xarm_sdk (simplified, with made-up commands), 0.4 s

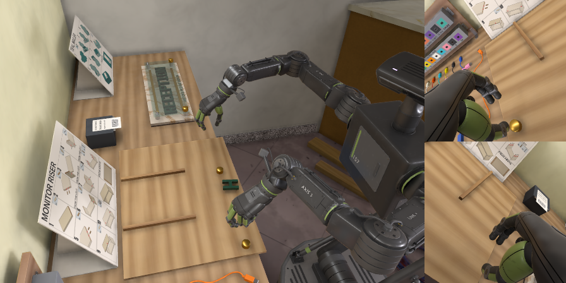R 519 -415 120, 0 0 -100, 99 12 0, 40, tips 14 19 124, 24 75 125, 6 75 125, -10 40 66, -22 39 60. L 513 57 123, 0 0 -100, -99 -12 0, 39, tips 15 -20 124, 23 -74 126, 6 -74 125, -10 -40 66, -21 -39 59. Base. Camera 749 676 984, -16 -74 -65, -98 20 1
right.set_servo_cartesian([518.7, -415.3, 120.4, -179.7, 0.0, 96.8])
right.set_gripper_position(357)
right.move_thumb(14.4, 19.4, 124.1)
right.move_index(23.9, 74.7, 125.1)
right.move_middle(6.3, 74.7, 125.3)
right.move_ring(-10.2, 40.1, 66.1)
right.move_little(-21.6, 39.1, 59.7)
left.set_servo_cartesian([513.5, 56.9, 123.3, 179.8, -0.1, -83.0])
left.set_gripper_position(346)
left.move_thumb(15.3, -19.7, 124.3)
left.move_index(23.4, -73.9, 125.7)
left.move_middle(6.3, -73.5, 125.0)
left.move_ring(-10.2, -40.1, 65.8)
left.move_little(-21.2, -39.1, 59.4)
base.move(0.0, 0.0, 0.0)

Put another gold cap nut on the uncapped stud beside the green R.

right.set_servo_cartesian([517.7, -415.1, 121.3, -179.9, 0.0, 96.8])
right.set_gripper_position(358)
right.move_thumb(14.2, 19.2, 124.2)
right.move_index(23.2, 75.2, 125.1)
right.move_middle(6.3, 74.8, 125.2)
right.move_ring(-10.2, 40.1, 65.6)
right.move_little(-21.4, 39.1, 59.7)
left.set_servo_cartesian([512.5, 57.0, 123.9, 179.9, -0.1, -83.0])
left.set_gripper_position(348)
left.move_thumb(15.2, -19.9, 124.3)
left.move_index(23.1, -74.2, 125.6)
left.move_ring(-10.3, -40.0, 65.5)
left.move_little(-21.6, -39.2, 59.4)
base.move(-1.7, 17.6, 0.0)
